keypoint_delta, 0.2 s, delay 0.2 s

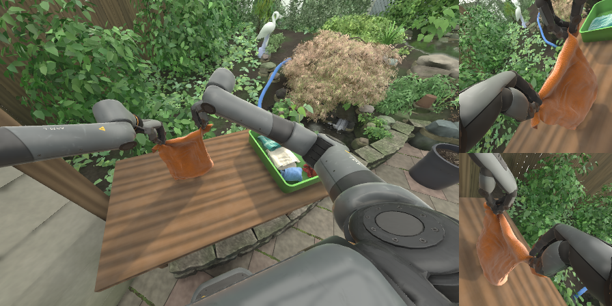R -111 389 513, 0 100 0, -73 1 68, 1, tips 18 42 122, 25 59 124, 6 59 124, -13 54 121. L -283 431 456, 0 100 0, -17 0 -99, 0, tips 16 -49 120, 24 -55 124, 6 -56 123, -13 -52 121. Base. Camera 680, 0 73 68, 100 0 0

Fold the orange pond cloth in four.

R505491504496500503503500496t502519492i499487495m500493497r500500500 L503476503500500500500500500t504487494i499512495m500505498r500499500 B500500500
